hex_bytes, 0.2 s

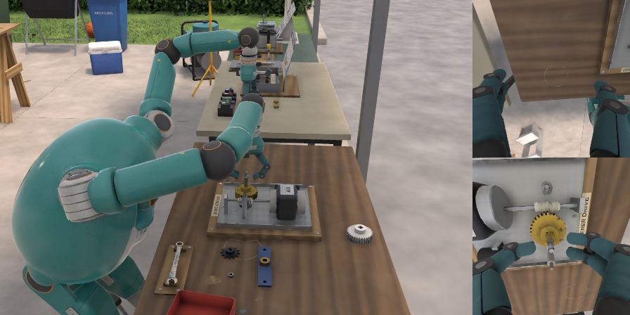R 29 709 1320, -7 100 0, -100 -7 6, 41, tips 0 -30 129, 12 28 130, -12 28 131. L 42 591 1666, 0 100 0, -21 0 -98, 126, tips 0 75 145, 12 -74 147, -12 -74 147. Base. Camera 829, 0 44 90, 100 0 0

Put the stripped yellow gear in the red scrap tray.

7FB7FD843800800800ADD800800800800800800800800800800800800800800800000800800800800800800800800800800800800
